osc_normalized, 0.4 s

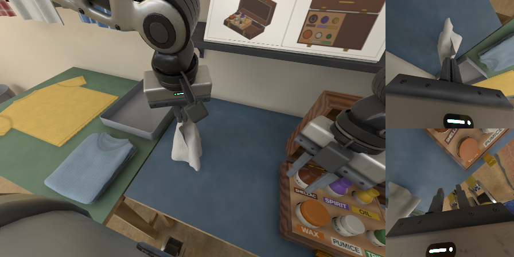R 312 -140 199, -14 10 -99, -60 -80 0, 30. L 347 139 253, 23 8 -97, -47 88 -4, 2. Base. Head 20 48. Camera 114 27 496, 63 23 -74, 34 -94 0

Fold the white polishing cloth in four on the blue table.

[0.000, 0.000, 0.000, 0.000, 0.000, 0.000, 0.46, 0.000, 0.000, 0.000, 0.000, 0.000, 0.000, 1.00, 0.000, 0.000, 0.000, 0.000, 0.000]
